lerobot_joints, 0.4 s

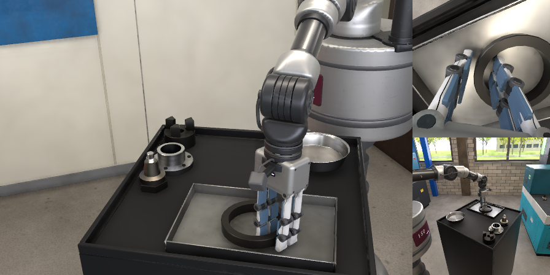R joints -49 84 31 -1 62 -154, 483 507 1025, 5 2 -100, 40 -91 0, 34. Torso joints 300. Camera 803 1175 1587, -25 -86 -45, -95 30 -4
{"j1.pos": -48.8, "j2.pos": 83.9, "j3.pos": 30.9, "j4.pos": -1.4, "j5.pos": 62.4, "j6.pos": -154.4, "grip.pos": 28, "t1.pos": 300.0}

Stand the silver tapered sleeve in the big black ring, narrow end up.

{"j1.pos": -48.3, "j2.pos": 72.6, "j3.pos": 49.1, "j4.pos": -4.1, "j5.pos": 52.1, "j6.pos": -152.0, "grip.pos": 29, "t1.pos": 300.0}
